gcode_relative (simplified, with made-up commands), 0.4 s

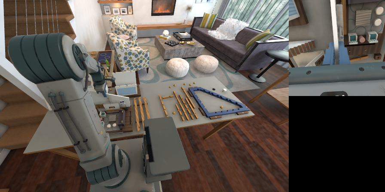R 142 -435 214, 3 -1 -100, 0 100 -1, 8. Base. Head -97 49. Camera -86 72 741, -8 -66 -75, -99 12 0

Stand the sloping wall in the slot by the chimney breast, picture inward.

G91 G1 X-3.5 Y-1.9 Z-1.8 A0.2 B0.3 C0.1 S0.5
